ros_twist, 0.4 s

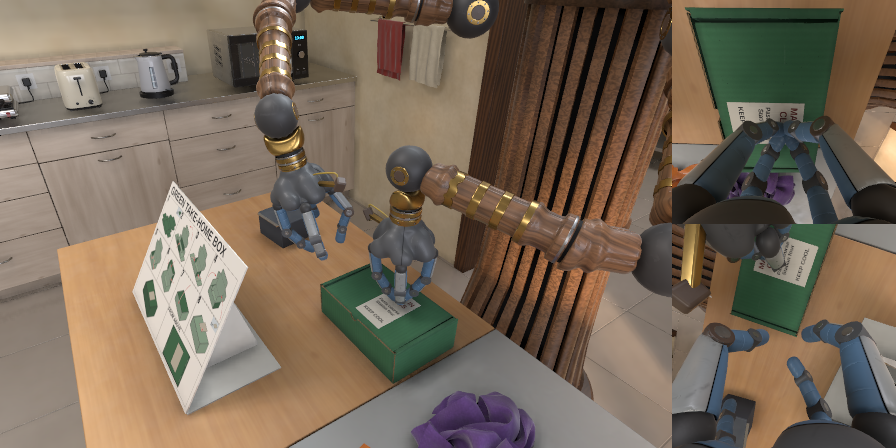R 637 -170 982, -18 20 -96, 81 -52 -26, 42, tips 0 -42 179, 47 0 178, 0 20 179, -132 0 166. L 561 -3 901, 0 0 -100, -77 -64 0, 1, tips 0 10 177, 7 -2 177, -3 -10 178, -9 1 177. Base. Camera 1117 470 1487, -55 -67 -50, -77 64 -1

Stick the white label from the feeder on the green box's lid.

right_twist: {linear: {x: -0.066, y: -0.220, z: 0.060}, angular: {x: -0.29, y: -0.28, z: -0.01}}
right_gripper: {position: 0.042}
right_thumb: {thumb_x: 0.000, thumb_y: 0.000, thumb_z: 0.000}
right_index: {index_x: 0.000, index_y: 0.000, index_z: 0.000}
right_middle: {middle_x: 0.000, middle_y: 0.000, middle_z: 0.000}
right_ring: {ring_x: 0.000, ring_y: 0.000, ring_z: 0.000}
left_twist: {linear: {x: 0.034, y: -0.002, z: -0.010}, angular: {x: 0.00, y: 0.00, z: 0.00}}
left_gripper: {position: 0.000}
left_thumb: {thumb_x: 0.000, thumb_y: 0.012, thumb_z: 0.011}
left_index: {index_x: 0.016, index_y: 0.003, index_z: 0.019}
left_middle: {middle_x: 0.001, middle_y: -0.017, middle_z: 0.019}
left_ring: {ring_x: -0.018, ring_y: -0.002, ring_z: 0.017}
cmd_vel: {linear: {x: 0.000, y: 0.000}, angular: {z: 0.000}}
